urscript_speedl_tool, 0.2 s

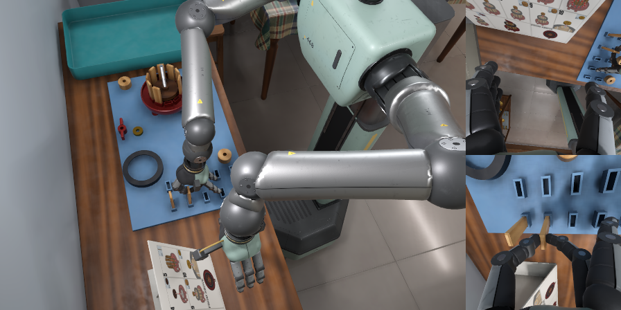R -91 1071 485, -15 99 -5, 95 16 28, 4, tips 0 -12 145, 23 90 140, 0 10 146, -23 90 139. L 41 837 233, 0 100 0, -40 0 92, 126, tips 0 76 145, 23 -74 147, 0 -74 147, -23 -74 147. Base. Camera 1183, 4 87 49, 100 -4 0

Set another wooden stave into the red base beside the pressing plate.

speedl(in_tool([0.014, -0.019, -0.130, -0.01, 0.02, 0.05]), a=5) # right
rq_move(255) # right
set_thumb([0.000, 0.000, 0.000]) # right
set_index([0.000, -0.001, 0.007]) # right
set_middle([0.000, 0.000, 0.000]) # right
set_ring([0.000, -0.004, 0.005]) # right
speedl(in_tool([0.000, 0.000, 0.000, 0.00, 0.00, 0.00]), a=5) # left
rq_move(0) # left
set_thumb([0.000, 0.000, 0.000]) # left
set_index([0.000, 0.000, 0.000]) # left
set_middle([0.000, 0.000, 0.000]) # left
set_ring([0.000, 0.000, 0.000]) # left
set_base([0.000, 0.000, 0.00])
